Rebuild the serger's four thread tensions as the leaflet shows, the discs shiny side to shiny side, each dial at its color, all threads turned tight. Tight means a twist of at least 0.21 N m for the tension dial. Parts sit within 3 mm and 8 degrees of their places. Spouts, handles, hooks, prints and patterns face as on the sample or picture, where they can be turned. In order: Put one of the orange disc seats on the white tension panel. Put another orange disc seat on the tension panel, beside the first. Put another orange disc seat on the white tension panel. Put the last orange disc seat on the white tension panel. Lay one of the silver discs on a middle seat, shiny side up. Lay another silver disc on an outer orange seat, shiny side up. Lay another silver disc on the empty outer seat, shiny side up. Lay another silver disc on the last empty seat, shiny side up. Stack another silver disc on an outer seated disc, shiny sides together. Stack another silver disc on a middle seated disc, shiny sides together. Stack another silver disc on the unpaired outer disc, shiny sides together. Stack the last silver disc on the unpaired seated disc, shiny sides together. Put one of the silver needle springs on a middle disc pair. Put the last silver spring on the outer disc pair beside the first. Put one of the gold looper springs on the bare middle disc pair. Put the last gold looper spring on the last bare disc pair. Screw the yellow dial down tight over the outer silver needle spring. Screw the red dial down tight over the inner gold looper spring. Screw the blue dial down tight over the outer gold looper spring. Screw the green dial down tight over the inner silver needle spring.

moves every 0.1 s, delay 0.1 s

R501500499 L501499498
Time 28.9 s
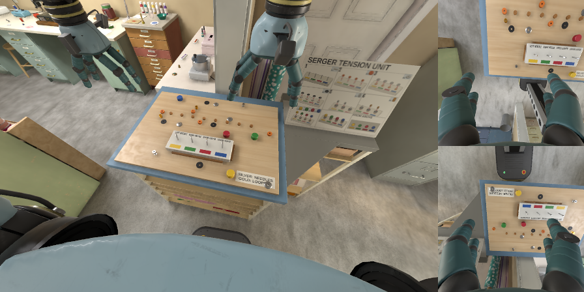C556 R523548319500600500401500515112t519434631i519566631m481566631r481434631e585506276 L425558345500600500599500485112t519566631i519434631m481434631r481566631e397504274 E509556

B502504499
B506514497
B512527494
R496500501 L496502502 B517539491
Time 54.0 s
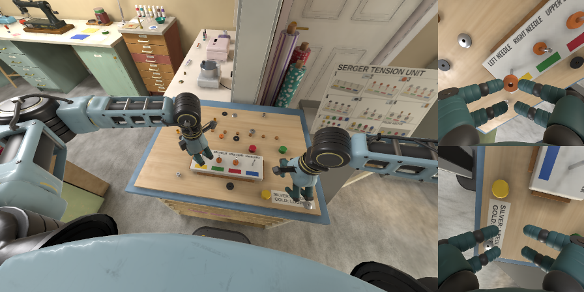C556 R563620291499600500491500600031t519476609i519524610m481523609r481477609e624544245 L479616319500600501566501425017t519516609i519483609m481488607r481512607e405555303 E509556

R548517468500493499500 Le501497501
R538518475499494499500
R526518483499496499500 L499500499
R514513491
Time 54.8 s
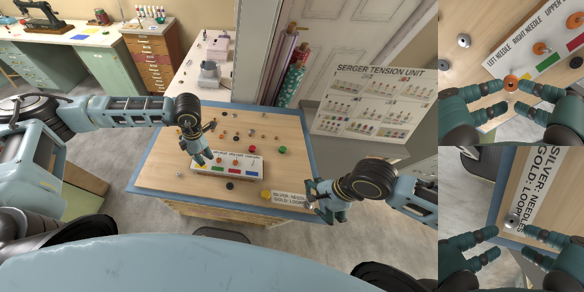C556 R581628280500600500481500598031t519476609i519524610m481523609r481477609e626552222 L479616319500600500566501425017t519516609i519483609m481488607r481512607e405554304 E509556

hold
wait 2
L498500500
R499499500
hold
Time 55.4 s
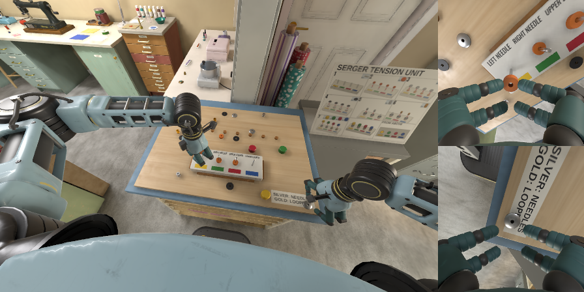C556 R581629280500600500481501598031t519476609i519524610m481523609r481477609e626552222 L479616319500600500566501425017t519516609i519483609m481488607r481512607e405554304 E509556

hold
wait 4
L500500499
L500501499
L500503499
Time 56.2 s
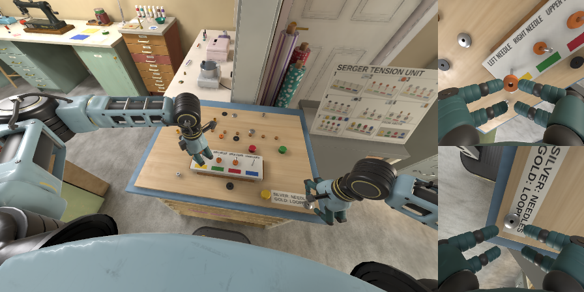C556 R581628280500600500481500598031t519476609i519524610m481523609r481477609e626552223 L479616319500600500566501425017t519516609i519483609m481488607r481512607e405554304 E509556

L500506499
L500508499
L499511499
L499515499
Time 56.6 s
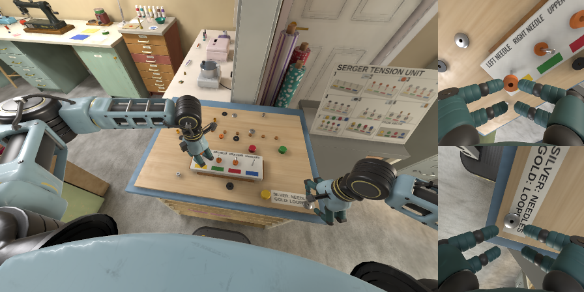C556 R581628280500600500481500598031t519476609i519524610m481523609r481477609e626552223 L479619319499600500566501425017t519516609i519483609m481488607r481512607e405555304 E509556

L499518499
L499521499
L499521499
L499517499
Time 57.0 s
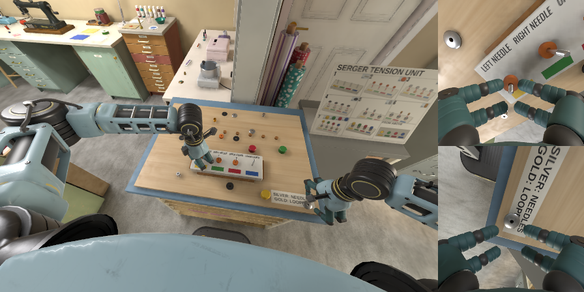C556 R581628280500600500481500598031t519476609i519524610m481523609r481477609e626552223 L479626319499600500566501425017t519516609i519483609m481488607r481512607e406558304 E509556

L500510499
L500505499
hold
hold
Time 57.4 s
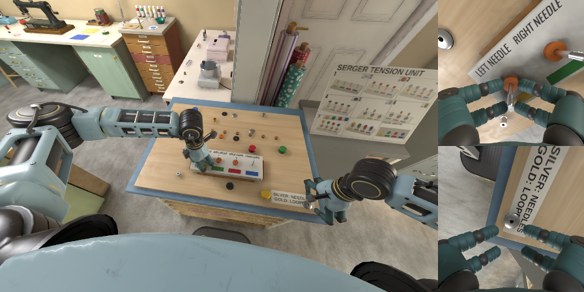C556 R581628280500600500481500598031t519476609i519524610m481523609r481477609e626552223 L479629319500600500566501425017t519516609i519483609m481488607r481512607e406560304 E509556

hold
L499499499t500499499i500503498
L499498499t500500499i500501500
Lt500502500i500498500m500498500r500502500
L499497499t500504500i500496500m500495500r500505500
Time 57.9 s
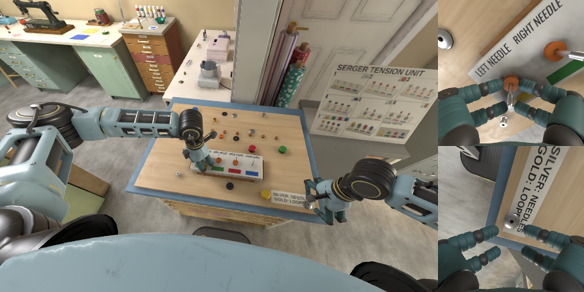C556 R581628280500600500481500598031t519476609i519524610m481523609r481477609e626552223 L479629319500600500566501425019t519517609i519482609m481488607r481512607e406559304 E509556

L499490499t500507500i500493500m500491501r500509501
L500481500500499500500m500491502r500509502
L503470504500494500500t500503500i500497500
L508466510500487500500m500496501r500504501
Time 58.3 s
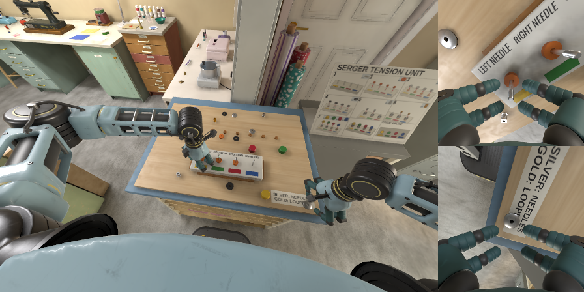C556 R581628280500600500481501598031t519476609i519524610m481523609r481477609e626552223 L479625319500600500566501425031t519524609i519476610m481480608r481521608e406557304 E509556

L515474520500482500500
L521488529500480499500
L525501535500479499500
L525509537500479499500
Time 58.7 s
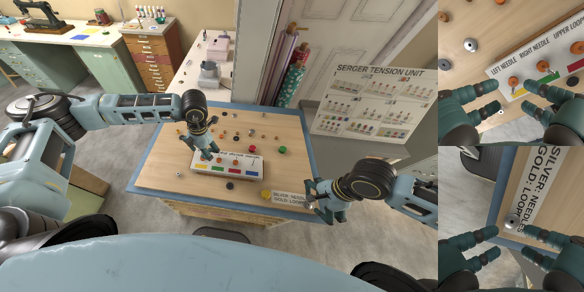C556 R581628280500600500481500598031t519476609i519524610m481523609r481477609e626552223 L485617327500600500581500441032t519524609i519476609m481477608r481523609e413556308 E509556

L525513536500479500500
L525515536501479500500
L525517535501479500500
L524519534502479499500
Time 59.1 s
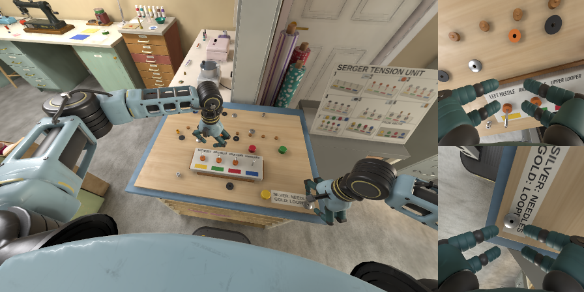C556 R581628280500600500481500598031t519476609i519524610m481523609r481477609e626552222 L494621340499600499593500463032t519524609i519476609m481477608r481523609e426559312 E509556

L519519527502482499500
L513518518502487500500
L506513509501493500500
hold
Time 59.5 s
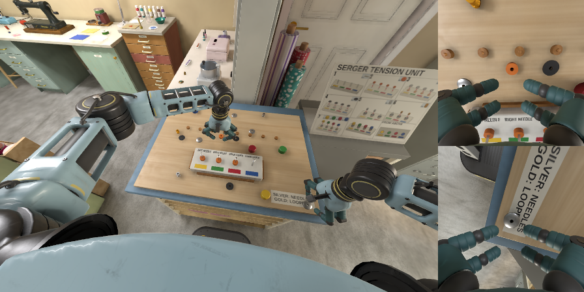C556 R581629280500600500481500598031t519476609i519524610m481523609r481477609e626552222 L501628349499600499599500484032t519524609i519476609m481477608r481523609e435562313 E509556

hold
hold
hold
hold
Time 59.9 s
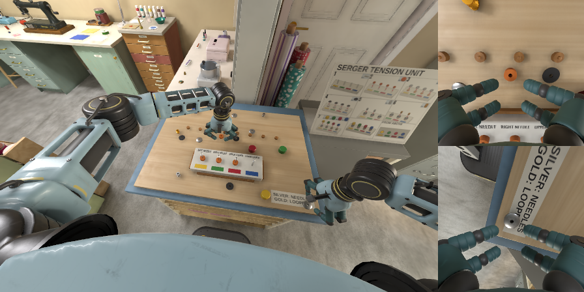C556 R581629280500600500481500598031t519476609i519524610m481523609r481477609e626552222 L501629350500600500599500484032t519524609i519476609m481477608r481523609e435562313 E509556

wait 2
L498510500
L498519500
L498522499
L499517499
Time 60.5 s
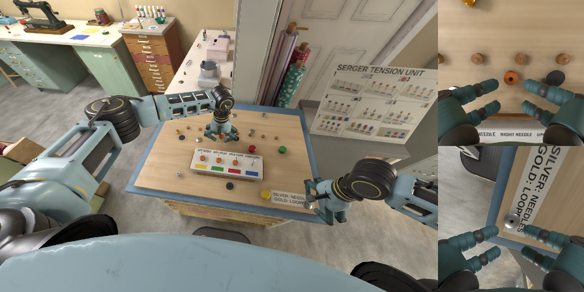C556 R581628280500600500481500598031t519476609i519524610m481523609r481477609e626552222 L501634350499600500599500484032t519524609i519476609m481477608r481523609e436564312 E509556

hold
hold
L499502499i500501500
Lt500495500i500505500m500504500r500496500
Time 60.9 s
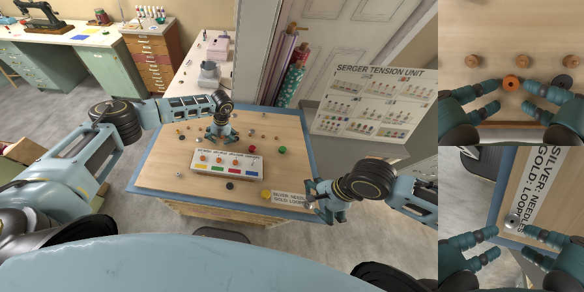C556 R581629280500600500481500598031t519476609i519524610m481523609r481477609e626552223 L501636350500600500599500484032t519524609i519476609m481477608r481523609e436565312 E509556

hold
Lm500504500r500496500
Lt500495501i500505501m500504501r500496501
Lm500504501r500496501
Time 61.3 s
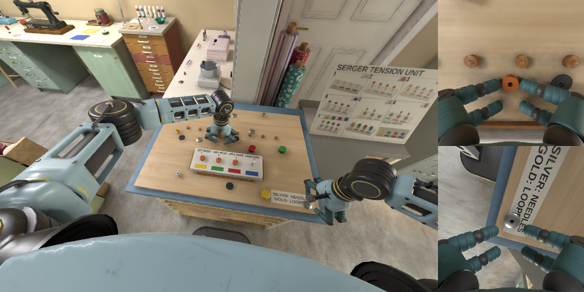C556 R581629280500600500481500598031t519476609i519524610m481523609r481477609e626552223 L501636350500600500599500484021t519518609i519481609m481482609r481519609e436565312 E509556

Lt500496500i500505500m500504500r500496500
Lt500499498i500503498m500502498r500498498
Lt500496496i500508494m500507495r500493495
L499501499t500493495i500512492m500510493r500490493
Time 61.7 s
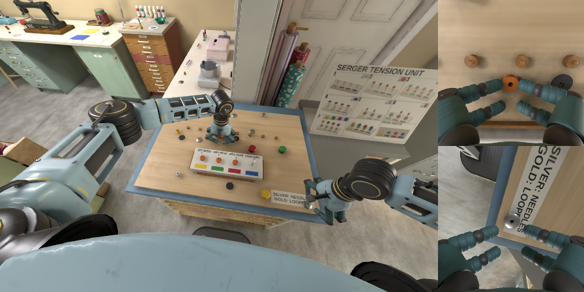C556 R581628280500600500481501598031t519476609i519524610m481523609r481477609e626552223 L501636350500600500599500484017t519516607i519483607m481487606r481513606e436565312 E509556

L499494499
L500486498500499500500t500493496i500511494r500495497
L503472493500495499500t500493497i500510495m500501500r500499500
L509463486500491499500t500494498i500508496m500499502r500501502
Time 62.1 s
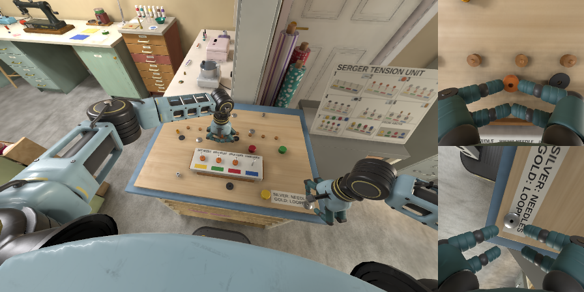C556 R581628280500600500481501598031t519476609i519524610m481523609r481477609e626552222 L502630349500600500599500487016t519515607i519483608m481493603r481507603e436563312 E509556

L519463474500487500500t500495498i500508496m500498502r500502502
L529470462500485500500t500496498i500507496m500497502r500503502e511487503
L536477454500484500500t500497498i500506497m500497502r500503502
L538483451500483500500t500497499i500505498m500497502r500503502
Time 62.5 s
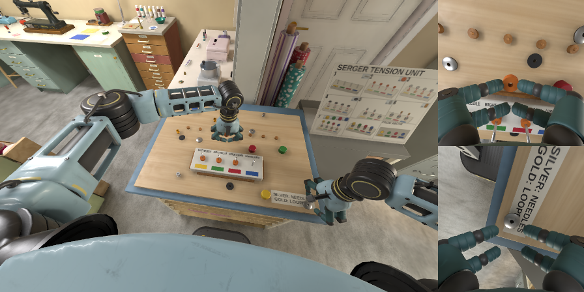C556 R581628280500600499481501598031t519476609i519524610m481523609r481477609e626552222 L511621338500600501600500503016t519516608i519483608m481491605r481510605e438559313 E509556

L539485450499483500500r500503502
L539486450499483499500t500497499r500502501
L538487451499483499500
L536490454500484499500
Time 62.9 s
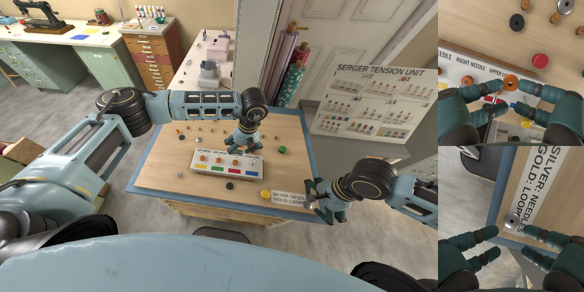C556 R581628280500600500481501598031t519476609i519524610m481523609r481477609e626552223 L525616321500600500597500524017t519516609i519483609m481489606r481512606e448558313 E509556

L528497463500487500500
L519504474500491500500
L509505486
L503503494
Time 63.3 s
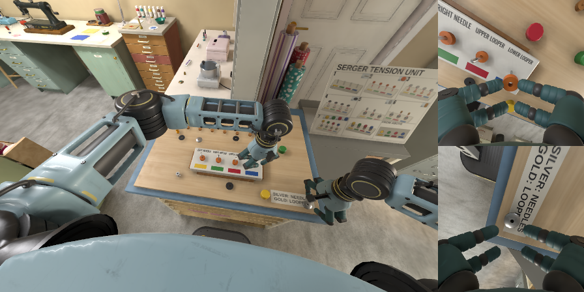C556 R581628280500600500481500598031t519476609i519524610m481523609r481477609e626552223 L533616311500600501593500536017t519516609i519483609m481489606r481512606e456558312 E509556

hold
hold
hold
hold
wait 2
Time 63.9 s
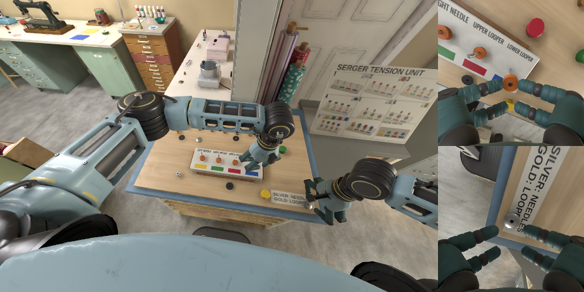C556 R581628280500600500481500598031t519476609i519524610m481523609r481477609e626552223 L533616310500600500593500536017t519516609i519483609m481489606r481512606e456558312 E509556

R500510500 L498501499
R501520501 L499502499
R501522500 L499504499
R500516500t500505500i500494500m500495501r500505500 L499506500
R499508499 L499508499
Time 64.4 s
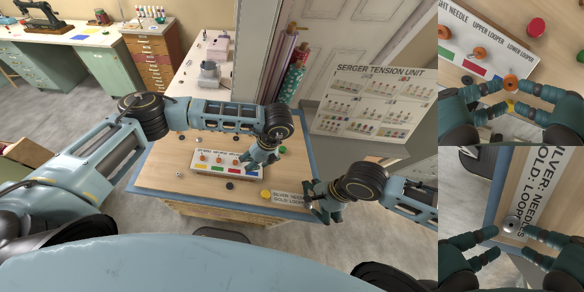C556 R581634280500600499481501598031t519477609i519524610m481523609r481477609e626551226 L533617310500600500593500536017t519516609i519483609m481489606r481512606e456559312 E509556

Rt500505500m500495500r500505500 L499511499
Rt500503500i500495500m500495500r500505500 L499514499
Rt500502498i500497498m500497498r500503498 L499518499
Rt500502498i500495497m500497497r500503497 L499521499
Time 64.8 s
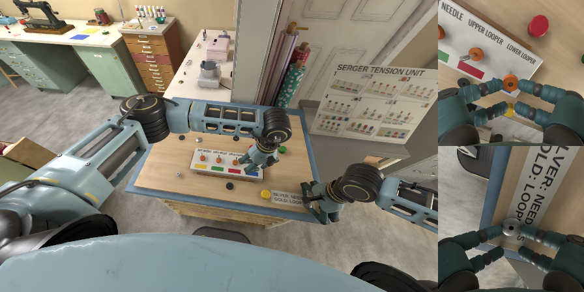C556 R581635280500600500481500598022t519482609i519520609m481517609r481483609e626551226 L533621310500600500593500536017t519516609i519483609m481489606r481512606e457561311 E509556

Rt500503499i500494498m500497498r500503498 L499521499
L499516499
L499510499t500498499i500504498
Lt500499500i500501499
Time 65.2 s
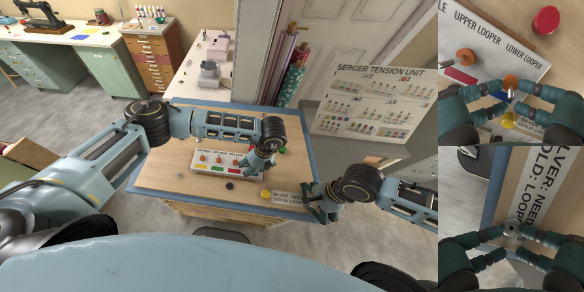C556 R581636280500600500481500598020t519483608i519519608m481514607r481486607e626551226 L533629310500600500593500536017t519516609i519483609m481489606r481512606e457564311 E509556

R499500499 Lt500501500i500499500m500499500r500501500
R499495499 L499499499t500503500i500497500m500497500r500503500
R496490500 L499497499t500505500i500495500m500494500r500506500
R486484507500502500500t500503499i500496498m500499500r500501500 L499489499t500507499i500493500m500490501r500509501
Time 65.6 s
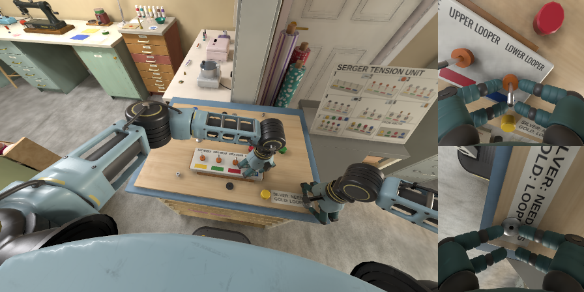C556 R581635280500600499481500598017t519483609i519517608m481513607r481486607e626551226 L533629310500600500593500536022t519518609i519480609m481487606r481514606e457564311 E509556

R474479514500504500500t500504498i500495498m500498500r500502500e499497530 L498479500t500505500i500497500m500491502r500508502e500496501
R462479521500507500500m500497499r500503499e497495548 L495465502500501500500t500502500e495485504
R454481525501508500500t500505498i500493497m500497499r500503499 L489457506499502500500m500497502
R450483528501508500500t500505497i500492495m500497498r500503498 L476461514499503500500m500498501
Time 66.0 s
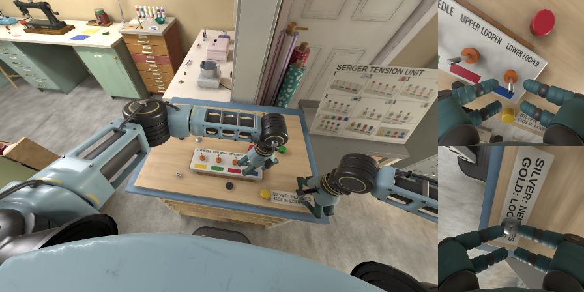C556 R572628286500600499487501599017t519484609i519517609m481511606r481489606e625550240 L532621311500600500593500536031t519524609i519476609m481478608r481522608e455560312 E509556

R449483529501507500500t500506497i500491495m500497499r500503499 L462474522499503500500r500501501
R448483529500508500500i500490494m500497499r500503499 L452491528500504500500
R448483529500508501500 L448503531500504500500
R449484528500508501500t500505497i500491495m500500501r500500501e466492553 L447510531500504500500
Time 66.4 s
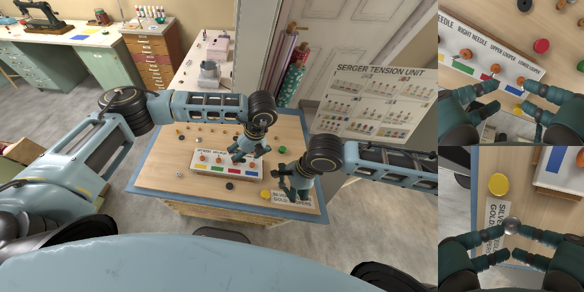C556 R554622296501600500497500600017t519484609i519517609m481508605r481492605e617548263 L520613319501600500595499531031t519523609i519476609m481477609r481523609e441557314 E509556

R450484528501508501500t500505498i500493496m500502502r500498502e462490549 L448512531500504501500
R450484528501508500500t500504499m500503502r500497502e460493545 L448512531500504501500
R450484528501507500500t500503499i500494497e459495540 L448512531500504501500
R451486528501507500500i500495497m500503501r500497501e458496535 L448513531500504500500
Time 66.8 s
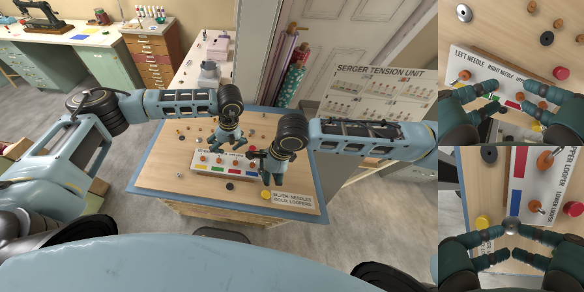C556 R537617306501600499506501600017t519484610i519517609m481510607r481490607e603545279 L502617330501600500596500527031t519523609i519476609m481477609r481523609e425558312 E509556

R454488527501507501500i500496498m500503501 L449513531500504500500
R463496521501506501500t500502498r500498501 L451517529500504501500
R475503514 L456520526501504501500
R488505507t500503498i500495497 L469523518
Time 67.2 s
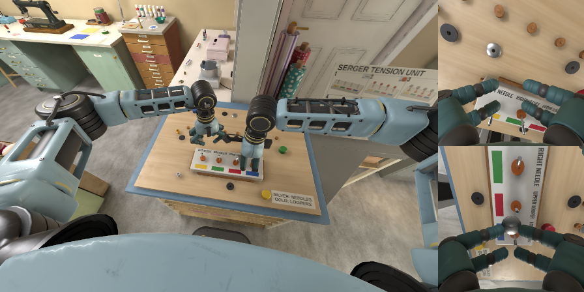C556 R522614315500600499514501599017t519484609i519517609m481512607r481488607e591545288 L484622341501600499598499522031t519523609i519476609m481477609r481523609e415559308 E509556

Ri500494496m500498499r500501499 L482522510501502500500
Rt500504498i500493496r500502499 L493514504
hold
L500501499
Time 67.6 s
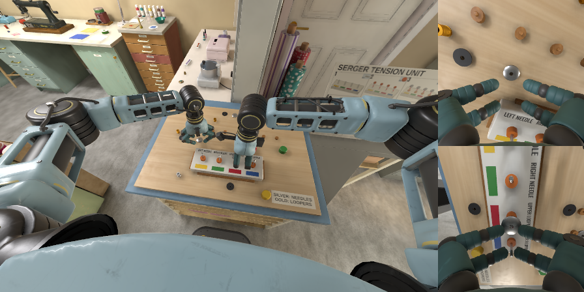C556 R519615316500600500515500599017t519484609i519517609m481511607r481489607e590545289 L478629345501600500598499519031t519523609i519476609m481477609r481523609e413561306 E509556

hold
hold
Ri500494497
Rr500499500
R502499499t500503498i500495497m500501500 L502499498
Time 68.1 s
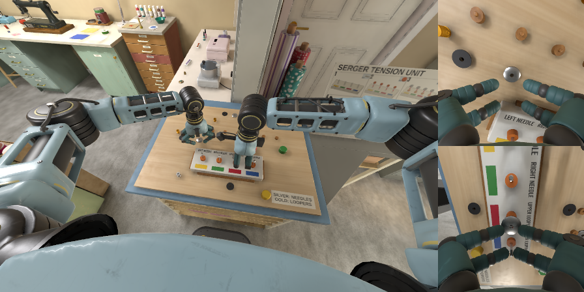C556 R520615316500600500515500599017t519484609i519517609m481511607r481489607e590545289 L478629345501600500598499519031t519523609i519476609m481477609r481523609e413561306 E509556

hold
Rm500501501
hold
R500500498i500494496m500499500
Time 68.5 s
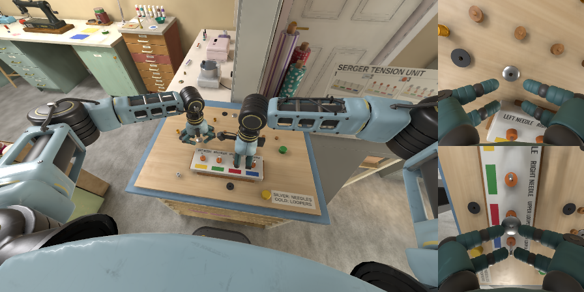C556 R520615316500600500515500599017t519484609i519517609m481512607r481488607e590545288 L478629345501600500598499519031t519523609i519476609m481477609r481523609e413561306 E509556

Rt500504498r500501500
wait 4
R501500499t500503498m500501500r500499500 L500508499
R502501499i500495497 L500516500
R502503499t500503499 L500519500
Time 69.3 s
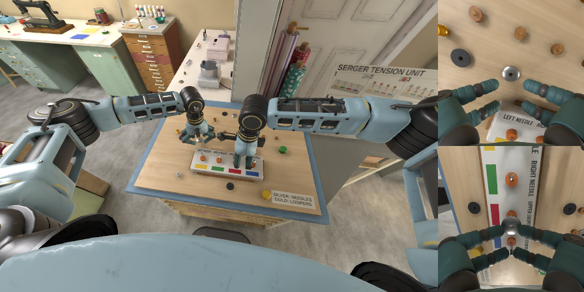C556 R520615316500600500515500599017t519484609i519517609m481511607r481489607e590545288 L478631345501600500598499520031t519523609i519476609m481477609r481523609e413562306 E509556

R501505499 L500515500500500500500t500495500i500505500m500505500r500495500
R500508499t500503498i500494496 L500508499
R500512499 Lt500495500i500505500r500495500
R500519499 Lt500501500i500505500m500505500r500495500
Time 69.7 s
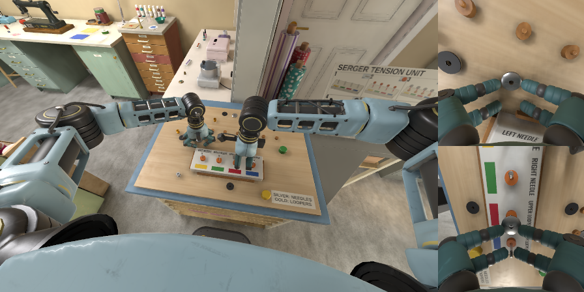C556 R520617316500600500515500599017t519484610i519517609m481512607r481488607e590547289 L478636345500600500598500520024t519519609i519480609m481480609r481520609e414563306 E509556

R500524499 Lt500501500i500500499r500495500
R500521499t500504498m500499500r500501500 Lt500497499i500504498m500503499r500497498
R501513499t500503499i500495498 Lt500495498m500502498r500498498
Rt500501499i500498499r500501500 Li500505498r500498498
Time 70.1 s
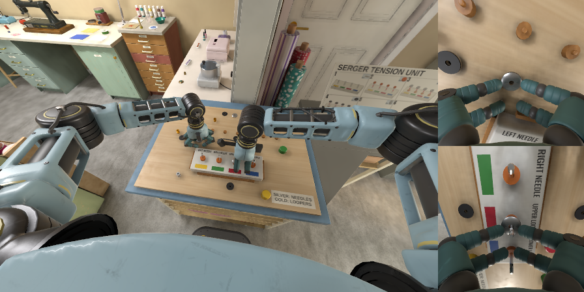C556 R520625316500600500515500599017t519484609i519517609m481511607r481489607e589550289 L478636345501600500598500520022t519519609i519481609m481484608r481515608e414563306 E509556

R500500499t500499500i500501500m500502500r500498500
Rt500496500i500504500m500504500r500496500 Lm500501500
R500497500t500494500i500506500m500506500r500494500 L500500499t500497500i500504499m500502500r500498500
R500490500t500494500m500510501r500490501 L500496499t500497499i500505498m500502499r500498499
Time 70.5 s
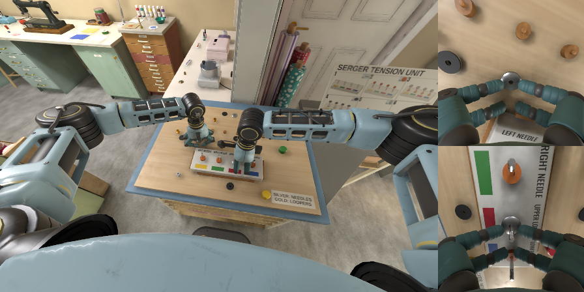C556 R520625316500600500515500599024t519480610i519520609m481514607r481486607e589550289 L478635346501600500598499520018t519517608i519483608m481486607r481513607e414563307 E509556

R501480500500499500500r500491502e502488500 L500489499500501500500t500496499i500506498m500503499r500497499
R502465503500491500500i500502500m500506502 L501476498500506500500t500495498i500507497m500503499
R504457508500481500500 L501465495500513500500i500508496m500503498r500497498
R510465523500471500500m500502501 L501460485500523501500t500494497i500509495m500503498r500497498
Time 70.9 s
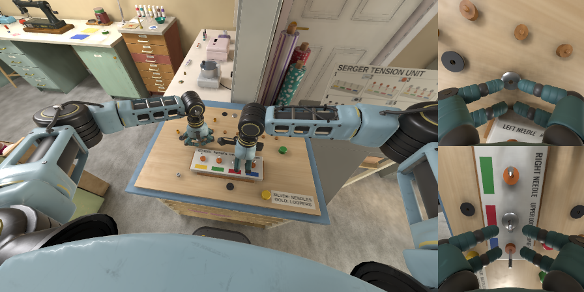C556 R521616317500600500505500600031t519476610i519523609m481522609r481478609e590546288 L478629345501600500599499513017t519516609i519483609m481489606r481510606e413561306 E509556

R517481539500466499500 L502460474500531501500t500493496i500510494m500503498r500497498
R521500549500463499500 L504467463500535501500i500511494m500503499r500497499
R522511553500463500500 L504475456499536501500
R522518553500462500500 L504482451499536501500t500494497i500510494m500500501r500500501
